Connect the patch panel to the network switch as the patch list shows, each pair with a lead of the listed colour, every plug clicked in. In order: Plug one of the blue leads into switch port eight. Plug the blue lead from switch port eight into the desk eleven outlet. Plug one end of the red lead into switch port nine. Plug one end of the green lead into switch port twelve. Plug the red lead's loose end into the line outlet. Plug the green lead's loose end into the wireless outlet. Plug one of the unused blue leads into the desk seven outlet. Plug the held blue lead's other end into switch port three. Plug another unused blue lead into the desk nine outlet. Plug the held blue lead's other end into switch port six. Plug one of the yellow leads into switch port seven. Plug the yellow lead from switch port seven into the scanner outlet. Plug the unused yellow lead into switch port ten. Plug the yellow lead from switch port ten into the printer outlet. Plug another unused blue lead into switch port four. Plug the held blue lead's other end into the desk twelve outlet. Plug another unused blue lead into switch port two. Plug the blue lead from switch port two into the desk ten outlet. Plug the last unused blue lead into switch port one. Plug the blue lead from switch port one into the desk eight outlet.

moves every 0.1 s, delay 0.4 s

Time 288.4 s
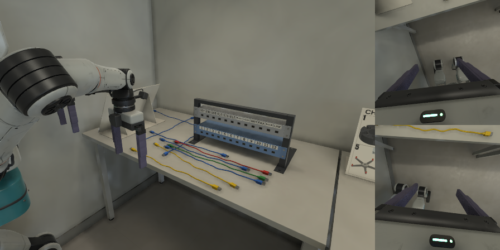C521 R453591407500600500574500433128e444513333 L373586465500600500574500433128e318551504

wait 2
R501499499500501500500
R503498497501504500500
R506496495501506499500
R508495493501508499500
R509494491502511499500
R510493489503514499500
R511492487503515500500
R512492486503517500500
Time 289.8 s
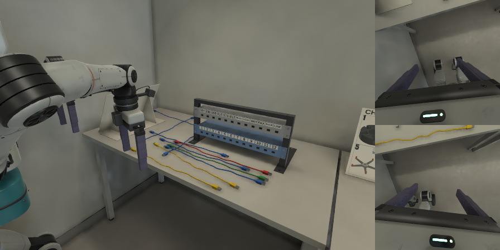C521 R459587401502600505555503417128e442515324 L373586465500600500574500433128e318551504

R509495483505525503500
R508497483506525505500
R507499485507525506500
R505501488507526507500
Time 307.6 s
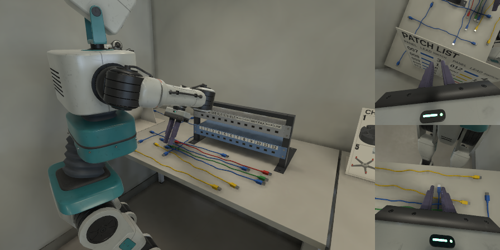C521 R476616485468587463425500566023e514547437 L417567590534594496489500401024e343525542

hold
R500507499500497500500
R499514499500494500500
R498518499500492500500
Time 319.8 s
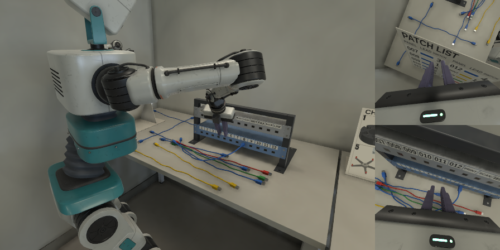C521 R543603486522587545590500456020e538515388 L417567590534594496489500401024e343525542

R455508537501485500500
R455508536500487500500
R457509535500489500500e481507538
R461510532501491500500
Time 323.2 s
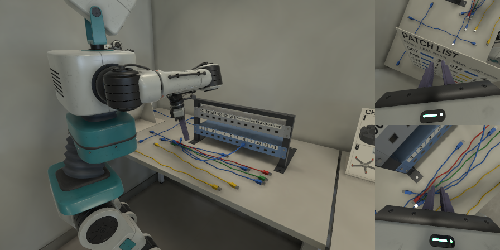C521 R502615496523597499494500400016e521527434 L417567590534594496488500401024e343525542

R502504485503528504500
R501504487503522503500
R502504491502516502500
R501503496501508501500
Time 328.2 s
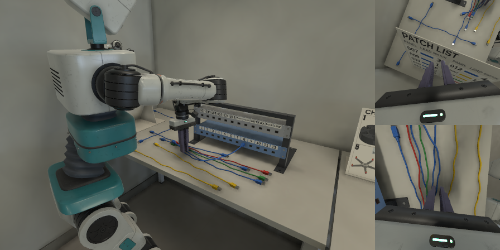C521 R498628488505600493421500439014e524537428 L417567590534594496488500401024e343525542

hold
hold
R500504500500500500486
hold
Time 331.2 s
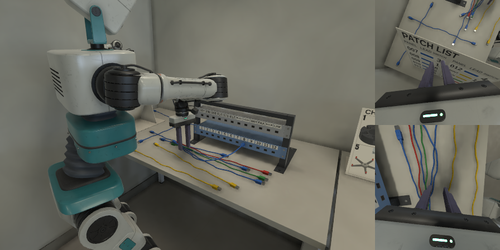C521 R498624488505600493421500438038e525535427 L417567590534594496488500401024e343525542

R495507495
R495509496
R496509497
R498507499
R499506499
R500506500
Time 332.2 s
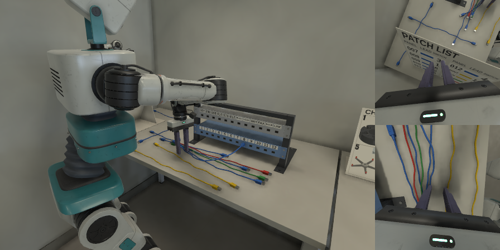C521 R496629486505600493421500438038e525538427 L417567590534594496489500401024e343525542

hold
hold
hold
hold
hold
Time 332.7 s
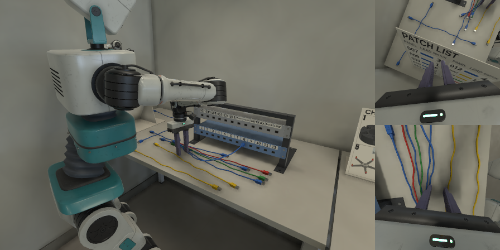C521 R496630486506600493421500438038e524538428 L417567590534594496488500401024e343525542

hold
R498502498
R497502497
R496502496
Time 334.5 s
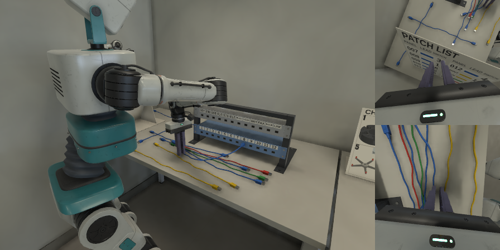C521 R494630485506600494421501438012e525538427 L417567590534594496488500401024e343525542

R505497505
R504499503
hold
hold
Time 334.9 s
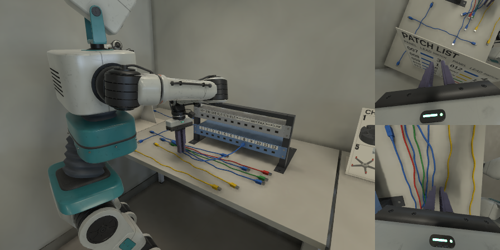C521 R495627485506600493421500438012e525536427 L417567590534594496488500401024e343525542

hold
R502502502
R504504504
R503505503
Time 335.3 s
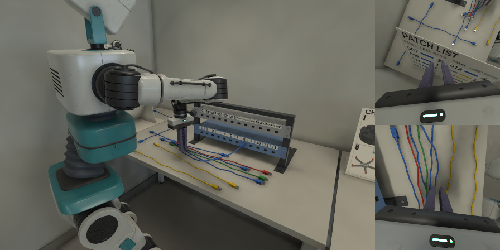C521 R497626487506600493421500438012e525536427 L417567590534594496488500401024e343525542

R502504501
R501504500
R500505500
R500505500
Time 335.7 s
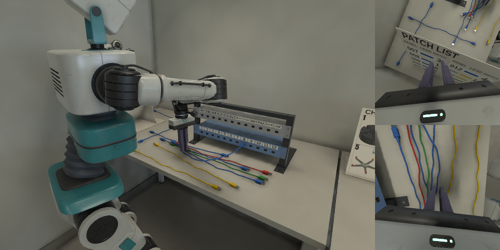C521 R498627488506600493421500438012e525537428 L417567590534594496488500401024e343525542

R500504500
R500504500
R500505500
hold
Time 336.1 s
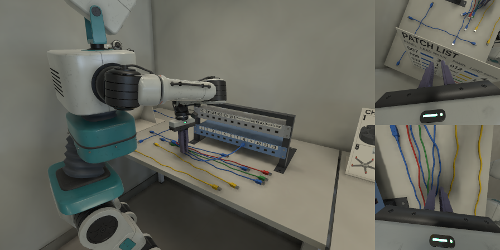C521 R498629488506600493421500438012e524538428 L417567590534594496488500401024e343525542

hold
hold
R500500500
R500498499
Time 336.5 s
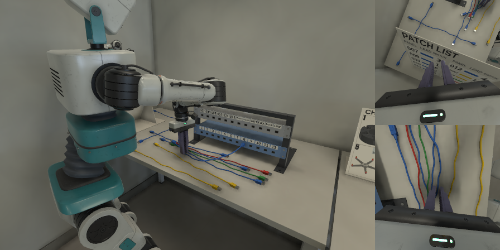C521 R498630488506600493421500438012e524539428 L417567590534594496488500401024e343525542

R499498499
R498499499
R498500499
R499502499
R500503499
R500503500
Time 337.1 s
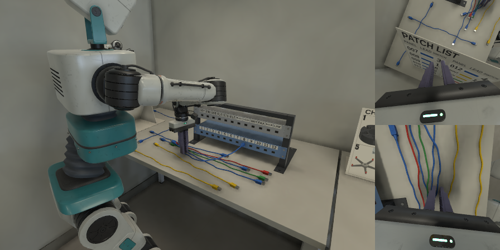C521 R498630488506600493421500438012e524538428 L417567590534594496489500401024e343525542

hold
hold
hold
R500501500500500500488
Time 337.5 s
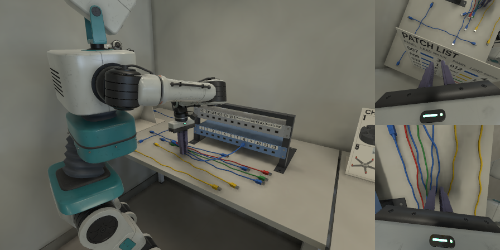C521 R498630487506600493421500438012e524539428 L417567590534594496489500401024e343525542

hold
hold
hold
hold
hold
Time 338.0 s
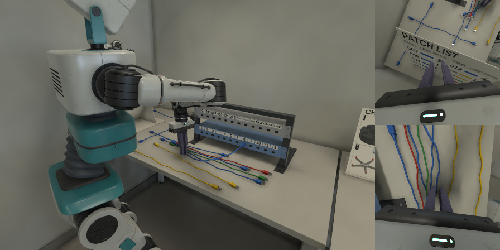C521 R498631487506600493421500438010e524539428 L417567590534594496488500401024e343525542

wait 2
R499489496499502500500
R499478491497504499500
R502474482496506497500
R502474474495507497500
R503475471495508497500
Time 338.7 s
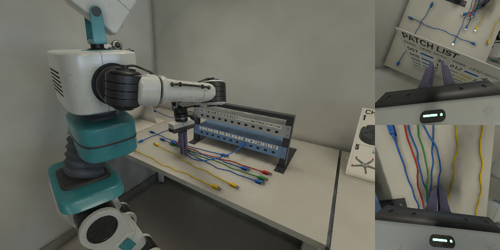C521 R497630487506600493421500438004e524539428 L417567590534594496488500401024e343525542

R503476469494508497500
R504474471493506496500
R506471476492503496500
R507467483491500496500
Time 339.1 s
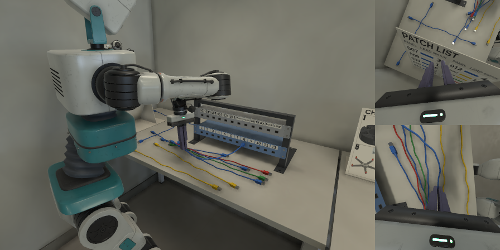C521 R498619478509599487416500446004e527533425 L417567590534594496488500401024e343525542

R509464490490497495500
R509463495490495494500e490475513
R509464497490494494500e487470514
R508469497492494495500e487469511
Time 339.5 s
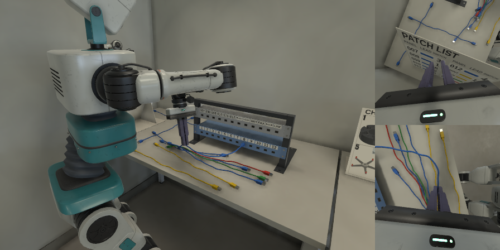C521 R500607467513596476412500452004e530525421 L417567590534594496488500401024e343525542

R507476498494495496500e488472507
R504486499e493485504
Re497495502
R501500500
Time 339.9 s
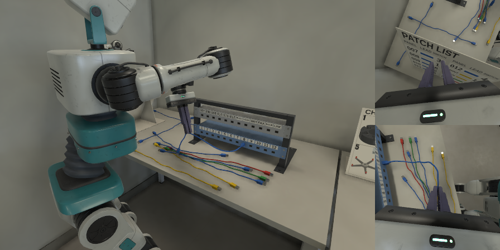C521 R504591464523590464416500445004e526514425 L417567590534594496489500401024e343525542

hold
hold
hold
hold
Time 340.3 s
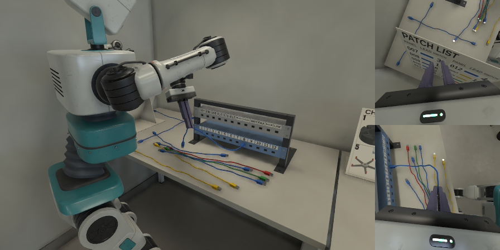C521 R505586464527588462418500443004e523506427 L417567590534594496488500401024e343525542

hold
hold
hold
hold
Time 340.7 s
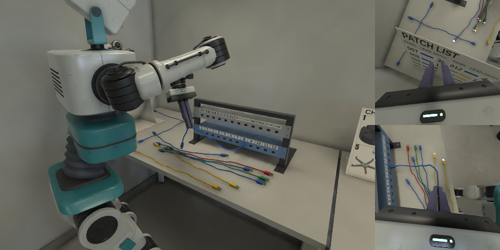C521 R505586464527588462418500443004e523506427 L417567590534594496488500401024e343525542

R497506511505503504500
R494513523512506508500
R492519532517507510500
R490524536519508511500
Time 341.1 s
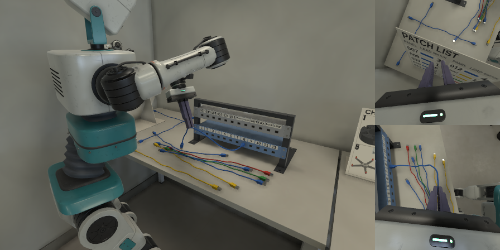C521 R505586464527588462418500443004e523506427 L417567590534594496488500401024e343525542

R491531531515506509500
R493537522511503506500
R495540515507502503500
R497541510504501501500
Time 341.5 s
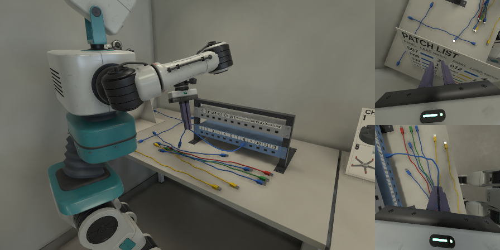C521 R503592475513597478413500450004e526510424 L417567590534594496488500401024e343525542

R497541506
R499539503
R499533501
R500524500
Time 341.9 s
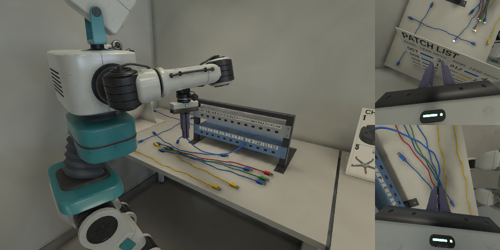C521 R500609484504600491411499455004e528521424 L417567590534594496489500401024e343525542

R500512500
R500504500501499500540
R500500500500500500540
R500500500500500500540
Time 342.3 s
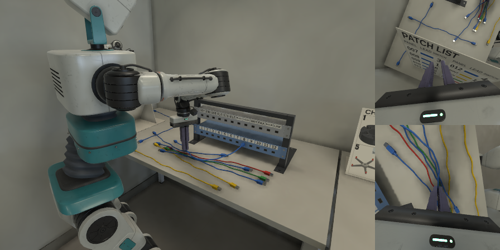C521 R499625485504600492411500455004e526531427 L417567590534594496489500401024e343525542

R500500500500500500539
hold
hold
hold
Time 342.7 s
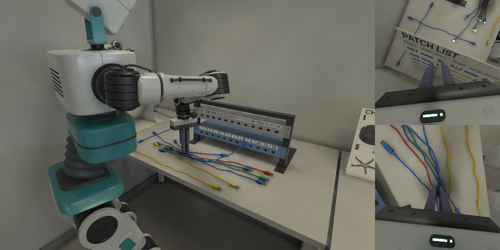C521 R500627485504600492411500455021e526532427 L417567590534594496488500401024e343525542

hold
R500498500
R500488500
R499478503501500501500
R495473513505502503500
R491474524510504505500
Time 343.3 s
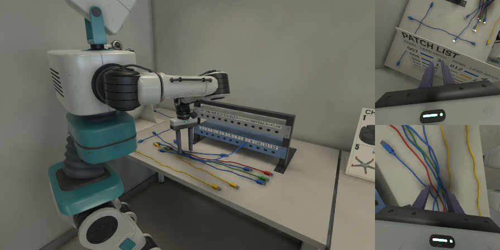C521 R500627485504600492411500455049e526532427 L417567590534594496488500401024e343525542

R488484533517506508500
R486495538523508510473e510506483
R487502538525509510500e509513483
R488503538525509509500e507520484
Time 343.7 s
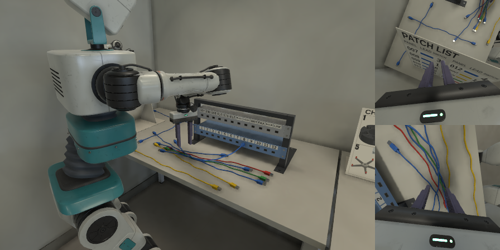C521 R498617489501600498410500456049e527529425 L417567590534594496488500401024e343525542

R489503532520507507500
R491503525514505505500
R494502514508503503500
R498501505
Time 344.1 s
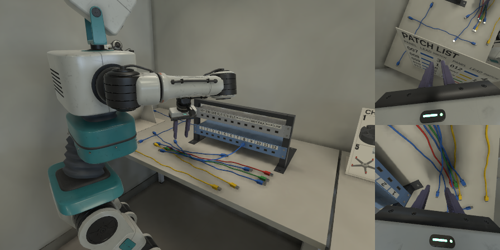C521 R492615505490594531405500468046e530531420 L417566590534594496489500401024e343526542

hold
hold
hold
hold
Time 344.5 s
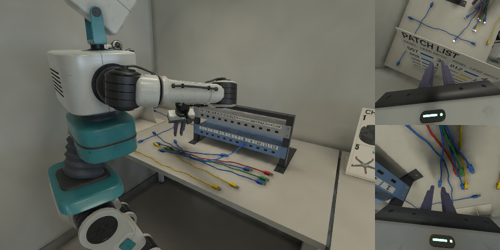C521 R489616514487587548403499474022e531537417 L417567590534594496488500401024e343525542

R496500496500498500500
R492500494500497500500
R494500496
hold
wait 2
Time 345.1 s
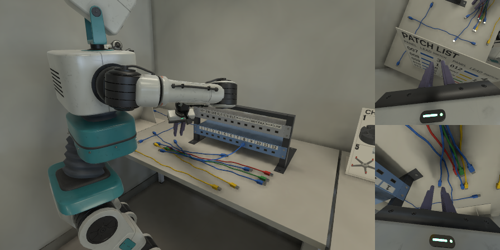C521 R489616514486587548404500473022e531538417 L417567590534594496489500401024e343525542

R498508504500499500500
R497516509500498500500
R496523511500498500500
R495525511
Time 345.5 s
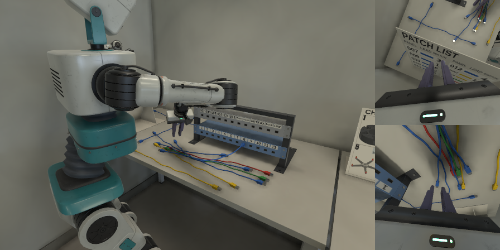C521 R487616513485587548404500471022e531538416 L417567590534594496489500401024e343525542

R497523508500499499500
R499518506
R499510503501500500500
hold
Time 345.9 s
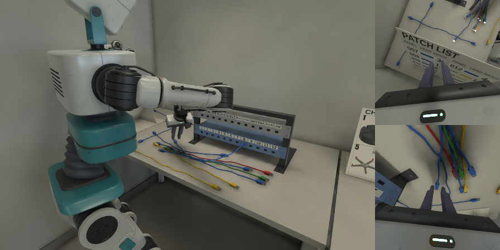C521 R486624517484587547405499469022e529542420 L417567590534594496489500401024e343525542

hold
R500501500500500500477
hold
hold
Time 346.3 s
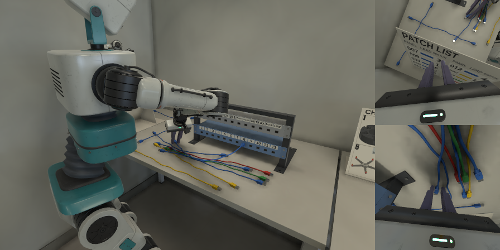C521 R485630519484586548405500468022e526546423 L417567590534594496488500401024e343525542

hold
hold
hold
hold
hold
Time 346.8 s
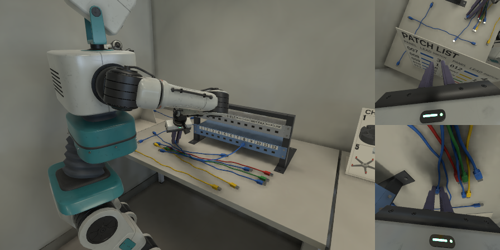C521 R485630519484586548405500468013e526547422 L417567590534594496488500401024e343525542

R503488500
R506473500499501500500
R510457499499504500500e509472496
R515448497500508500500e511467492
R525448491500514500500e513469484
R533454484500520500500e513471479
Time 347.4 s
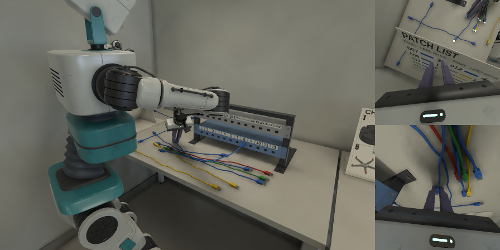C521 R486626519484586548405500469013e526546422 L417567590534594496488500401024e343525542

R541463477500525500500
R547472472500528500500
R550477470500529500500
R551480468499529500500
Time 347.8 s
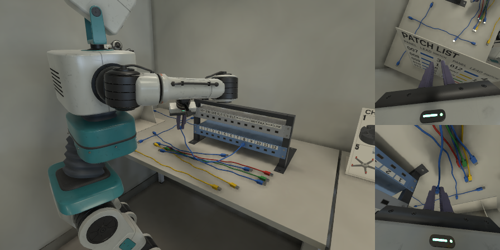C521 R495604516493586550401500485013e531533417 L417567590534594496488500401024e343525542

R550482467499527500500
R550483467499524500500e505488471
R548489467500519500500e504492469
R543497471500513500500e502497473
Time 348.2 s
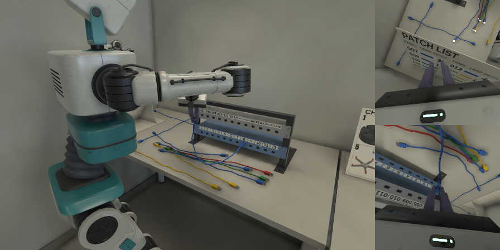C521 R515592503514586549404500527013e537524404 L417567590534594496488500401024e343525542

R531506487499507500500
R520510504
R510507508
hold
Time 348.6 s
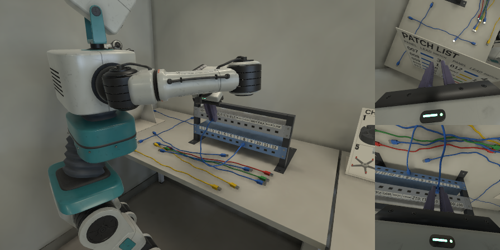C521 R536586488528586542418499557013e539520390 L417567590534594496488500401024e343525542

R500500501
hold
hold
hold
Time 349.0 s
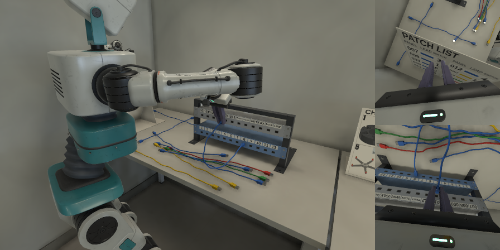C521 R544589488530587540420500560013e539522388 L417567590534594496489500401024e343526542

hold
R500500501
R501500502
R502500503
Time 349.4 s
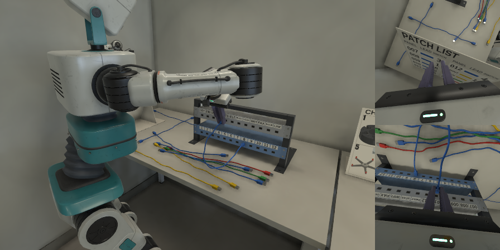C521 R544589489530587540420500560013e539522389 L417567590534594496489500401024e343526542

R503500504
R503500505
R503500505
R504500505
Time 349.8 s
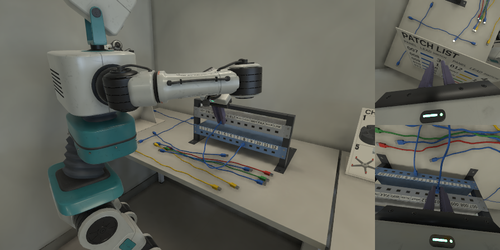C521 R544589489530587540420500560013e539522389 L417567590534594496488500401024e343526542

R503499505
R503499505
R503500506
R504500507
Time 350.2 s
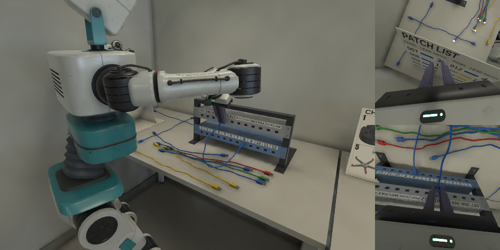C521 R546589491530587540420500560013e539522391 L417567590534594496488500401024e343526542

R504500507
R504500507
R505500508
R505500508
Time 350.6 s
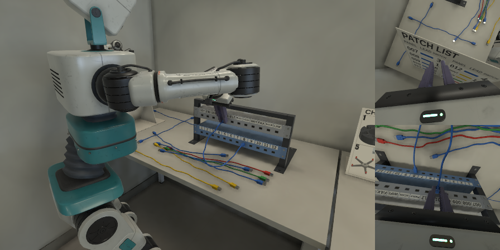C521 R547589492530587539420500560013e539522392 L417567590534594496488500401024e343526542

R505500508
R505500509
R501501501500500500500
R501500501501500499500
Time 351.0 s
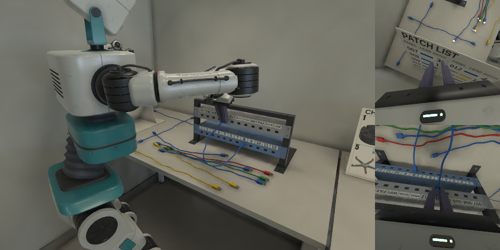C521 R548589493529587539420500560013e539522393 L417566590534594496488500401024e343526542

hold
R501500502
hold
hold
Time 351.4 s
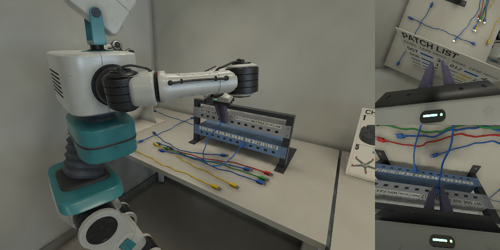C521 R548589494529588538420500560013e539522394 L417567590534594496489500401024e343526542

R500500502502499499500
R499500501502499499514
R499500501501500500507
hold
hold
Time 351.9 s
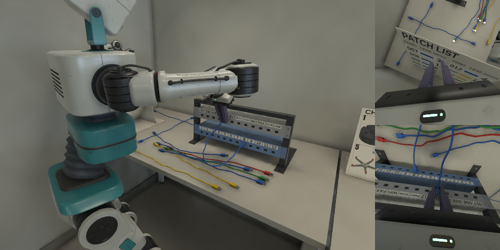C521 R548589494530587538420501560013e539522394 L417567590534594496489500401024e343526542

hold
R500500499
R500498499
R499487498
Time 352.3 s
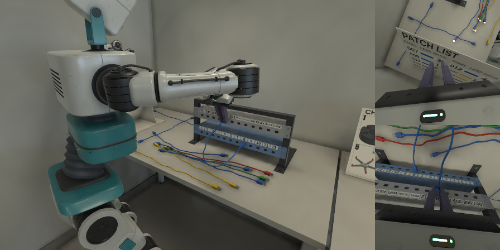C521 R548589494530587540420500560019e539522393 L417567590534594496489500401024e343526542

R500477494500501500500
R507476478500509500500
R516484464500518500500
R524502461500525500500
